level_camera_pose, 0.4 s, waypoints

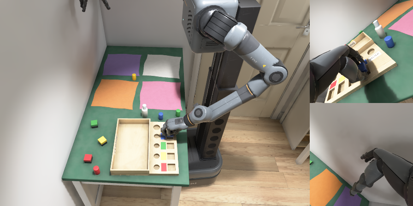R -288 524 1154, 0 100 0, -100 0 -10, 96, tips 17 -13 122, 29 106 123, 6 107 125, -18 107 121. L 81 1004 754, -18 98 1, 98 18 -2, 30, tips 17 -23 123, 26 -70 125, 6 -70 125, -14 -43 56. Base. Camera 1051, 0 72 69, 100 0 0
R428631539500600500400500490096t500500500i500500500m500500500r500500500 L520751438482598501598518498030t500500500i500500500m500500500r500500500 B500500500

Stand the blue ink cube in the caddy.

R428631538 L520752438482598501598518498016t501491498i499505499m500504499
